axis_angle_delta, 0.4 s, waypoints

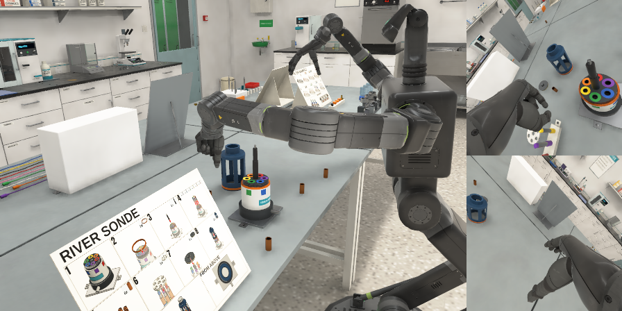R 382 -440 386, 0 0 -100, 100 0 0, 96, tips 15 -12 123, 21 106 124, 4 106 125, -13 107 122, -28 104 102. L 572 207 204, 0 0 -100, -49 87 0, 0, tips 16 -36 122, 16 -58 123, 6 -43 73, -10 -40 65, -22 -39 59. Base. Camera 199 1235 626, 28 -90 -34, -96 -28 -3

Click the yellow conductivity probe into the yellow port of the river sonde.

right position: 0.0 0.0 0.0; rotation: -0.99 0.06 -0.15 0.1
left position: 3.6 2.6 -1.9; rotation: 0.01 0.01 1.00 25.4; gripper: 1.2; thumb: 0.0 0.9 0.3; index: -0.1 -0.7 0.2; middle: 0.0 0.0 0.1; ring: 0.0 0.0 0.1; little: 0.0 -0.1 0.0
base: 0.0 0.0 0.0
